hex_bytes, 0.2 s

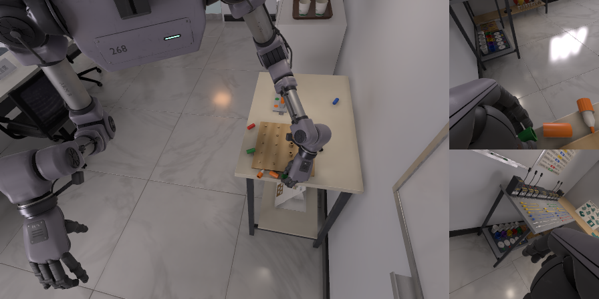R -385 541 166, 0 100 0, 28 0 -96, 96, tips 15 -12 123, 26 105 124, 5 106 125, -16 106 122, -40 102 103. L 160 830 527, -30 90 32, 22 -27 94, 15, tips 15 -34 124, 22 -63 125, 5 -64 125, -11 -41 61, -27 -38 56. Base. Camera 849, -8 77 63, 100 10 0

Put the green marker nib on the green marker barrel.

800800800800800800000800800800800800800800800800800800800800800800800800800800800800FF18008008008008008008008008007FF8007E07FF8007EC800800800
